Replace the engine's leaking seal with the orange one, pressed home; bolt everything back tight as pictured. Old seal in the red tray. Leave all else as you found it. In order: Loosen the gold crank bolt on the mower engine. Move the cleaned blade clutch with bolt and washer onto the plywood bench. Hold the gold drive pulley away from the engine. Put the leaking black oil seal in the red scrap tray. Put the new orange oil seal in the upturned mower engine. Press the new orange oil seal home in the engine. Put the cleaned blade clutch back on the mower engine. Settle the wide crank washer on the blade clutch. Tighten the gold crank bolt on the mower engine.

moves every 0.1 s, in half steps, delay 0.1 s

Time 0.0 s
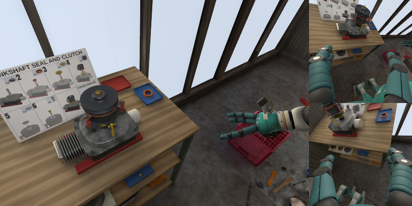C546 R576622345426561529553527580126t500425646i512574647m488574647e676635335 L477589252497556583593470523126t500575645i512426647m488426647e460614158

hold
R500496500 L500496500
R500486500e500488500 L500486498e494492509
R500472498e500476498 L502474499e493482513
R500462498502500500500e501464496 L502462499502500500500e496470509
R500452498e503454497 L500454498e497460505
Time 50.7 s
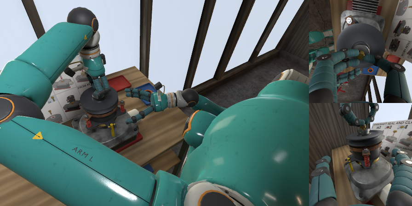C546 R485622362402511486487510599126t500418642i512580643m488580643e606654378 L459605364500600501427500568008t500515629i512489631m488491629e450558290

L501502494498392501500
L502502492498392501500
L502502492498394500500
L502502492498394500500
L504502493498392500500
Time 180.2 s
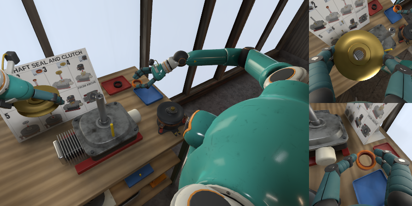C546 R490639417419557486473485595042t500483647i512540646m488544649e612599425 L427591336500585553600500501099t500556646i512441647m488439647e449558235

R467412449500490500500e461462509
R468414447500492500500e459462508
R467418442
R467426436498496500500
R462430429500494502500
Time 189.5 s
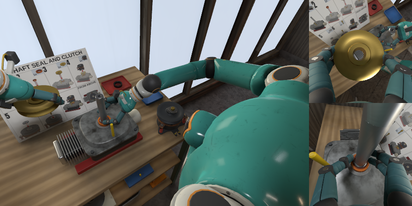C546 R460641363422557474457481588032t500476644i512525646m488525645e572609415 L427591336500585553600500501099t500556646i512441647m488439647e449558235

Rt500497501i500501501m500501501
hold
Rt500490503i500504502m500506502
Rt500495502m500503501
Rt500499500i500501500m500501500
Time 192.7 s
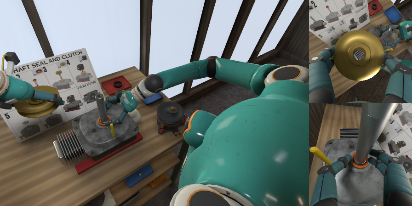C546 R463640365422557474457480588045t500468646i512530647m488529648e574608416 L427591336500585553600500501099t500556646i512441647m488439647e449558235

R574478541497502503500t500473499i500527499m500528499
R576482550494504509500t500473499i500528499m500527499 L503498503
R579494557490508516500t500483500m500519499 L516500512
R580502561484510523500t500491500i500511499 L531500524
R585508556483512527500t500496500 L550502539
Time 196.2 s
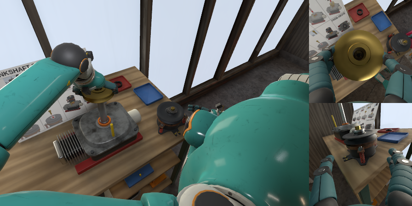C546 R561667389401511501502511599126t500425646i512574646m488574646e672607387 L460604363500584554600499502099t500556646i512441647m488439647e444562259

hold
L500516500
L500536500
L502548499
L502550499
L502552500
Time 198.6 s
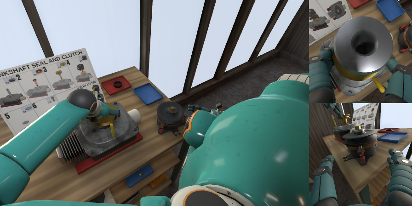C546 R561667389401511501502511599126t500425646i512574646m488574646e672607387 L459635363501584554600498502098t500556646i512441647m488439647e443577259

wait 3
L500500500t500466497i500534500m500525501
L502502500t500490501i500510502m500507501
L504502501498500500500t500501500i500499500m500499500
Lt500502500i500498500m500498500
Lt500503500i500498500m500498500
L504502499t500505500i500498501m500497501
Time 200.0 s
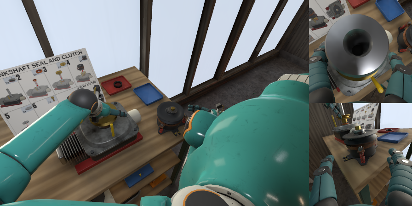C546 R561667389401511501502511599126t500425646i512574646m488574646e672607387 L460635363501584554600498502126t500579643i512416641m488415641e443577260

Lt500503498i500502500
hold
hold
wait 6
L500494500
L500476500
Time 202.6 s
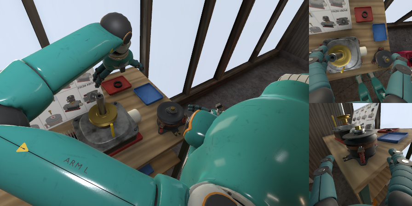C546 R561667389401511501502511599126t500425646i512574646m488574646e672608387 L478596377489589544588488545126t500584640i512417641m488417641e449554283

L565510529492466490500
L567518527493466488500
L568524523491466487500
L567530519491468487500
L568534517491468487500e543500558
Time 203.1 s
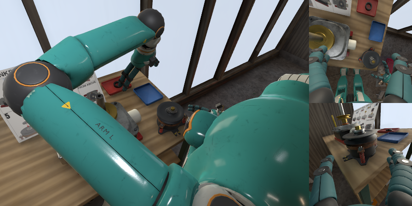C546 R561667389401511501502511599126t500425646i512574646m488574646e672608387 L496600384487594533568484572126t500584640i512417641m488417641e459551303

L566540516488468489500
L566542515488468489500
L565546512489468487500
L561548511489468487500
L560550509487468486500
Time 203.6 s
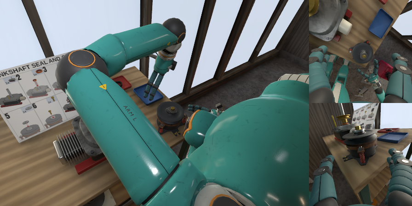C546 R561667389401511501502511599126t500425646i512574646m488574646e672607387 L514612388490598519541486590126t500584640i512417641m488417641e471554318

L556550508486468488500
L554552507486468488500
L552556505486470488500
L547560503488472491500
L533568502489478493500
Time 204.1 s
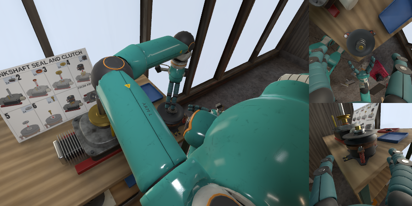C546 R561667389401511501502511599126t500425646i512574646m488574646e672607387 L529627389498600504511496599126t500584640i512417641m488417641e482563329

L520570503493486494500
L508560500499492498500
L502542499
L500522500
hold
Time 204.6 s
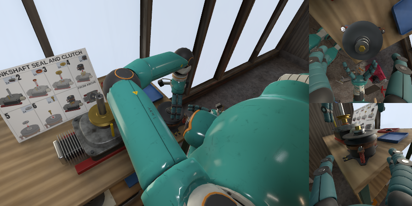C546 R561667389401511501502511599126t500425646i512574646m488574646e672607387 L532642390500600500501500600126t500584640i512417641m488417641e486573332

L500500500
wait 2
Rt500495497i500505498m500505498
Rt500485491i500515492m500515492
Rt500478484i500523486m500523486
Rt500478483i500523485m500523485
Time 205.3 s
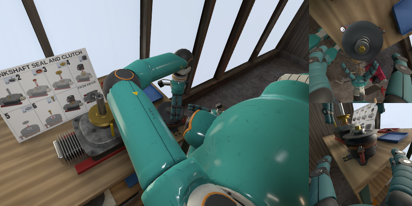C546 R561667389401511501502511599126t500416641i512583642m488583642e672607387 L532642390500600500501500600126t500584640i512417641m488417641e486574332

Ri500516489m500516489
hold
hold
Rm500500499
R496500501t500505504i500494503m500494503 L500504502
R477506500502500500500t500512510i500487508m500487508 L495520505
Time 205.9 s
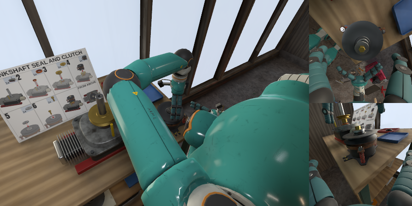C546 R561667389401511501502511599126t500398626i512602629m488602629e672607387 L532642390500600500501500600126t500584640i512417641m488417641e486574332

R456512501t500512510i500488507m500488507 L492536508498502500500
R439516503502502500500t500513510i500489507m500488508 L491542510
R431516503502502500500t500511508i500491506m500490506 L492542508
R427512502t500506504m500494504 L495538505
R430508501t500505503i500494504m500495504 L497534503
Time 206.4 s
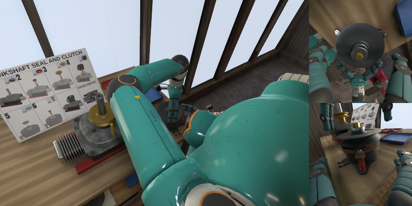C546 R549670390401510502503510599126t500414639i512587639m488586639e666619386 L530651392501600499502501600126t500584640i512417641m488417641e488579332

R444506500t500506503i500496502m500496502 L500532500
R458504502t500519508i500486506m500486506 L500526500
R469504500t500506503i500494503m500493503 L500516500
R477504500t500514504i500487505m500487505
R487502501t500490496i500506498m500506498
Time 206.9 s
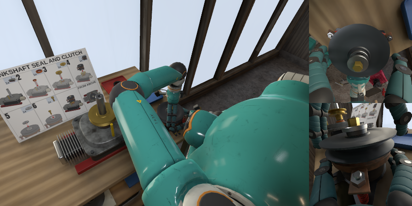C546 R534672390401510502503510600126t500429646i512575645m488574645e657629387 L530658392501600499502501600126t500584640i512417641m488417641e489583333

Rt500489495i500507497
Rt500488495
Rm500504498
hold
hold
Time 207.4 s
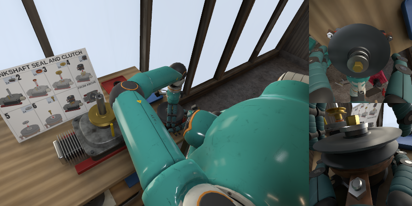C546 R533672390401511502503510600126t500419642i512580643m488580643e656630387 L530658392501600500502500600126t500584640i512417641m488417641e489583333

hold
Rt500510504i500494503m500494503 Lt500495503i500504503m500506504
Rt500514504i500488504m500488504 Lt500489505i500510505m500512505
Rm500488503 Lt500489505i500511505m500513504
Rt500505501i500490501m500490501 Lt500492503i500511503m500512502
Rt500500501i500488500m500487500 Lt500495501i500496498m500496499
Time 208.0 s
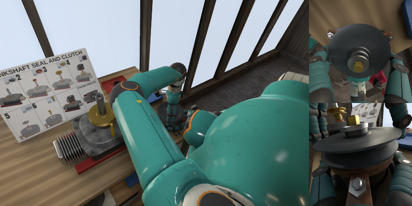C546 R533672390401511502503510600121t500431645i512570647m488569647e656630387 L530658392500600499502501600126t500574645i512425645m488426645e489583333

Rt500499500i500488500m500488500 Lt500499500i500505502m500505502
R500500500t500506500i500488500m500500501 Lt500486505i500521506m500522506
Rt500508500i500502500m500502501 Lt500467506i500540507m500542506
Rt500511503i500490502m500487502 Lt500453504i500547505m500549504
Rt500528504i500472501m500467501 Lt500452503i500544504m500545503
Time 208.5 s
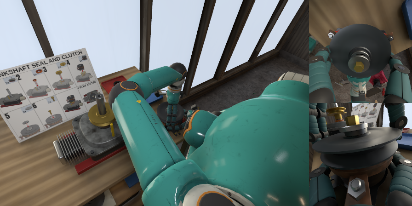C546 R533672390401511502503509600111t500436646i512562646m488565647e656630387 L530658392500600499502501600125t500572646i512430646m488430646e489583332

Rt500547499i500457498m500455498
Rt500550497i500458498m500456498
Rt500552494i500457496m500455496
Rt500551494
hold
Ri500456496
hold
R500498498
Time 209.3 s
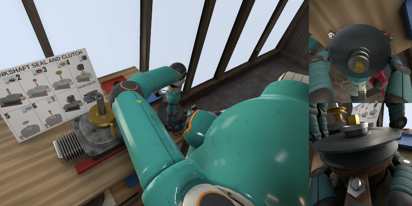C546 R532672390401510502502508600105t500439647i512559647m488561647e656630387 L530658392500600499502501600124t500571646i512430646m488430646e489583332

R500492498
R502488499498500501500
R502484499499500504500
R500478498 L499498504
R500474498499500506500
R500472498
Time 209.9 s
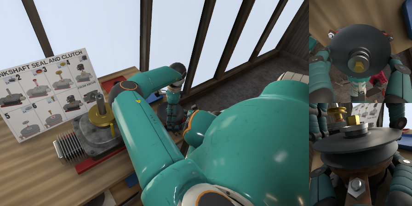C546 R533672390401511502502508600105t500439647i512559647m488561647e657630387 L530658392501600499502501600124t500571646i512430646m488430646e489583333

hold
hold
R499470498 L498498501
R499466498 L498496501
R497458497 L498490501
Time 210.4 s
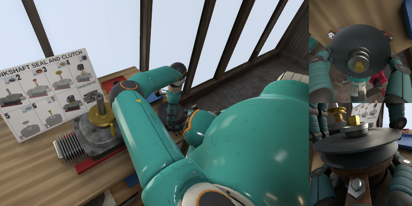C546 R533672390401511502502508600105t500439647i512559647m488562647e657630387 L530658392501600499502501600124t500571646i512430646m488430646e489583333

R496448499 L498480500
R494436499 L498468501
R492428500 L498460501
R492424498 L498456501
R494406499 L498450501
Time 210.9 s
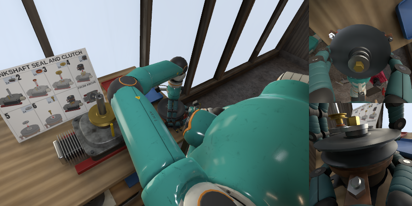C546 R533665391401511502503508600105t500439647i512559647m488561646e659628386 L530651392501600499502501600124t500571646i512430646m488430646e488580333

R494398499 L498444501
R492400498 L496444501i500542504
R488406497 L492450500
R484406496 L487450501
R483406496498498508500 L483450502
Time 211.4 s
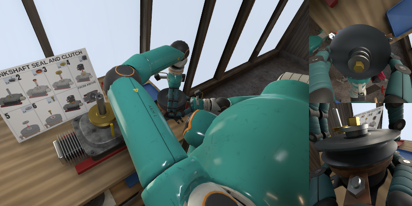C546 R531649392401512502503509600105t500439647i512559647m488561646e662625385 L528635393501600499502501600124t500571645i512430646m488430646e487571332

R479408495 L481450501
R475410494500498508500 L477452500
R470410495 L471454499504498501500
R467414494500496508500 L467456500
R465414493 L465458500
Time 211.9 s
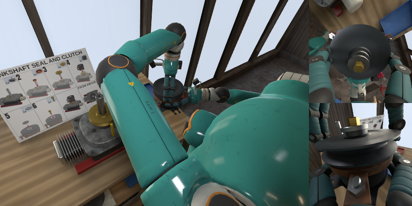C546 R525634393401512501502509600105t500439647i512560646m488562646e658631384 L522621394501600499501501600124t500571646i512430646m488430646e484563330

R463418493e450528518 L461462499502498500500
R459420492500496508500e444528525 L457464498
R457424491e437524528 L455468499
R455426491 L453470499504498501500
R455426491500496508500 L453470499
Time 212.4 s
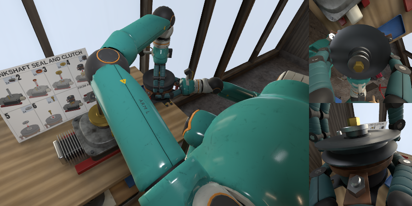C546 R513623393401512500501509600105t500439647i512560646m488562646e645638388 L511609394501600498500502600124t500571646i512430646m488430646e481558327

R453426490 L451470498502498500500
R453428490500496508500 L453472499
R455428491500496508500 L453472499503498503500
R455428491500496506500 L453472499503498503500
R455428489 L451472496504498501500
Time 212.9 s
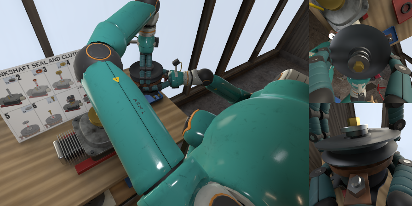C546 R500614393401512498499510600105t500439647i512560646m488562646e626642395 L498600393501600498498502600124t500571646i512430646m488430646e478553323

R507486498500500500500 L505500497500500500500
R519496497
L523512500
Lt500452504i500540504m500545504
hold
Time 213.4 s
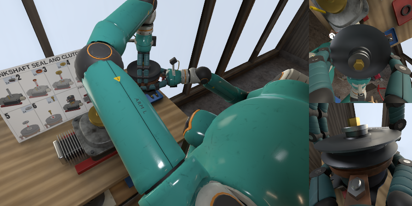C546 R499613393401513498499510600105t500439647i512560646m488561646e622642396 L497599393500600497498503600124t500571645i512431647m488430646e477553323

hold
R499472496 L505492497
R499468496 L505486495
R496464491501498504500 L500482492
R492462490 L497480489503498503500
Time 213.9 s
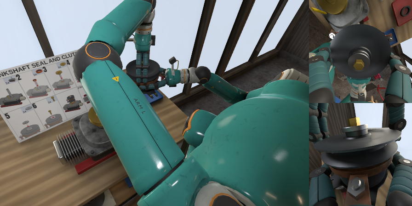C546 R498613392401513497499510600105t500439647i512560646m488561646e621642396 L496599393501600497497503600124t500572645i512431647m488430646e477553323

R489460487501498504500 L495476488
R489458487 L493472488
R487456486501498504500 L491470487501498502500
R485454484500496506500 L491468485
R485454484 L489464485503498503500
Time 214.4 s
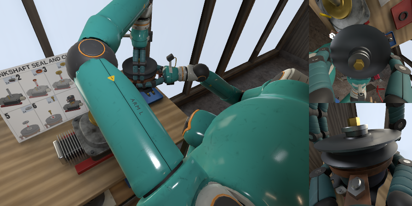C546 R494608390401512496497509600105t500439647i512560646m488561646e616641398 L492594390499600497496503600124t500572645i512431647m488430646e476550321

R485454484501498504500 L489464485503498503500
R484456482501498504500 L487466484
R482460481501498504500 L486470482501498502500
R481462479501498504500 L484472482
R477464478501498504500 L481474479503498503500
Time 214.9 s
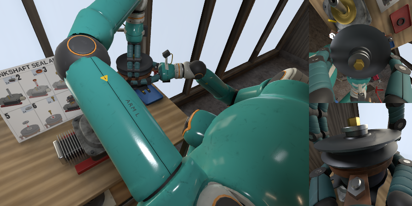C546 R489602386401510494495509599105t500439647i512560646m488561646e608641399 L488588386498600498494502600124t500572645i512431647m488430646e473547317

R475468475501496504500 L479478476
R472472472 L475482475
R470476472 L474486473
R470478470 L474488473501498502500
R470478470 L474488473
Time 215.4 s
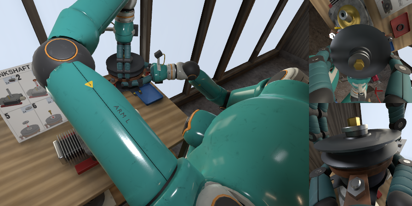C546 R482600380401509493493508599105t500439647i512560646m488561646e598642397 L480586380497600498492501600124t500572645i512431647m488431646e468546311

R472478472501498504500 L474488473
R472480472 L476490473
R470480472 L474490473
R470480472500498502500 L474488473501498502500t500451503i500538504
R472478472 L474488473
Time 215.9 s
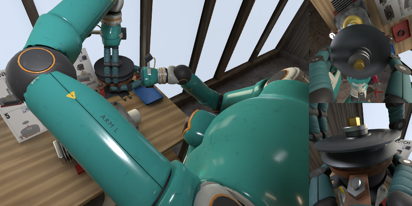C546 R473600374401508492492508599105t500439647i512559646m488561646e588643393 L472586374496600498491501600124t500572645i512431647m488431646e462546304

R472478472 L476488473
R472480472499498504500e465504477 L476488473
R474480473e468504478 L476488473
R475480475e469498484 L479488476
R479478478e473498493 L483488479501500502500
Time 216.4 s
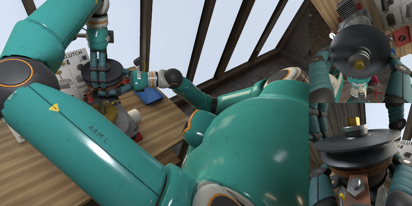C546 R465600367401507491491508599105t500438647i512559646m488561646e580644387 L463586367496600498491501600124t500572645i512431647m488431646e458546297

R483478479 L486488482
R486480482500498502500 L489488485
R489478485 L493486486
R493478488 L497488489
R497478489 L498488491502498500500
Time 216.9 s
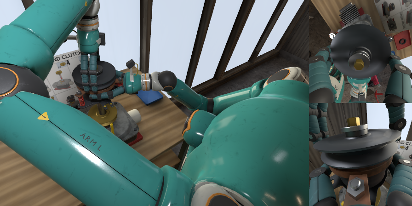C546 R460600364401507490491508599105t500438647i512559646m488561646e574643384 L458586364495600499490501600124t500572645i512431647m488431646e455547293

R500478492
hold
L507488498
hold
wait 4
R505484497 L509494498
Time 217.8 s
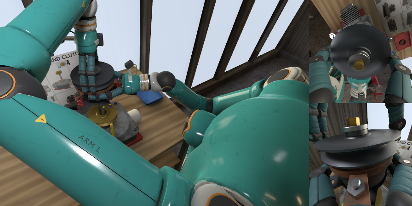C546 R459600363401507490491508599105t500438647i512559646m488561646e573643384 L458586363495600499490501599124t500572645i512431647m488431646e455547292

R507490498 L511500499501502502500t500450503i500537504m500544503
R509492498 L512504501
R509488498499500504500 L512500501
R507482498 L511494499
hold
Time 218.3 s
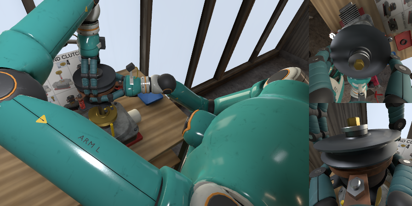C546 R460603363401506490491508599105t500438647i512559646m488561646e576645383 L459589364494600499490501600124t500572645i512431647m488431646e454548292

hold
hold
R503478497 L507490498
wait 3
R503480497 L507492498502500500500
R505486497 L506498500
R505490497 L506502500
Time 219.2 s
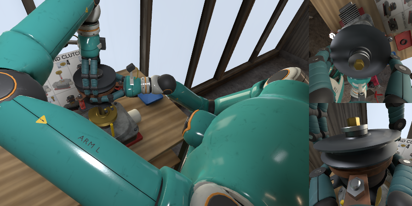C546 R460603363401506490491507599105t500438647i512559646m488561646e576645383 L459589363495600499490501600124t500572645i512431647m488431646e454548292

R503488497 L507502498
R503486497500500502500 L507500498
R503488497 L507500498
R503488497 L507500498
R503486497 L507500498
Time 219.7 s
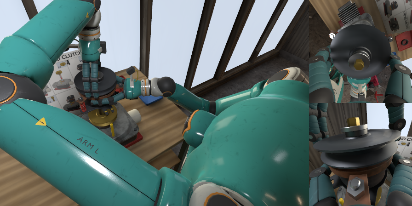C546 R460607364401507491491507599105t500438647i512559646m488561646e578646383 L459593364495600499490501600124t500572645i512431647m488431646e454550292

R503482497
hold
hold
R505488497 L507500498
R505498497 L507512498
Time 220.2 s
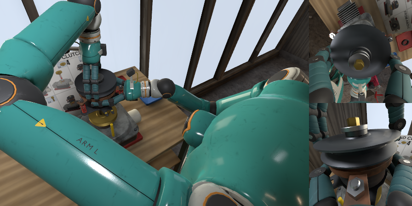C546 R460608364401507491491507599105t500438647i512559646m488561646e579646382 L459594364495600499490501600124t500572645i512431647m488431646e453551292

R503510497 L507522498
R503510497e511514482 L507524498
R503512497e512518470 L507524498
R503510497e510518467 L507524498
R502506499e507514473 L509518498
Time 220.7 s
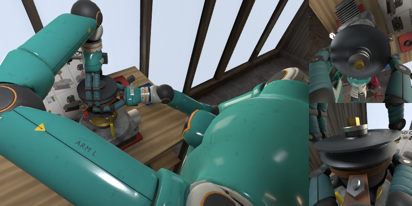C546 R460616363401507490491507599105t500438646i512559646m488561646e582650378 L459602364495600499490501600124t500572645i512431647m488431646e452554291

R505500497e505510481 L509512498t500449503i500536504
R505490497e500506490 L507502498
hold
hold
hold
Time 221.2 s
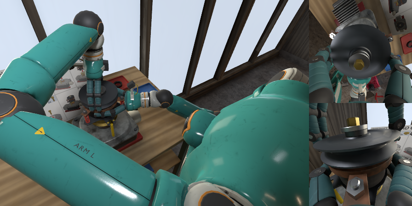C546 R460621363401507490491507599105t500438646i512559646m488561646e584653373 L458607364495600499490501600124t500572645i512431647m488431646e451557291

hold
R503474497
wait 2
R503478497 L509490498
R503482497498500501500 L509494498
R503486497 L509498498500502500500
R503488497e501506486 L509500498
R503488497e500506482 L509500498
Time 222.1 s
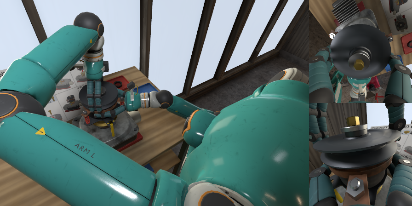C546 R460623363401507491491507599105t500438646i512559646m488561646e585653373 L458609364495600498491501600124t500572645i512431647m488431646e451558291

R503488497e500506484 L509500496
R502486499 L509500498
R502486499 L509500498
R503486497499500504500 L509498498
R503488497 L509500496
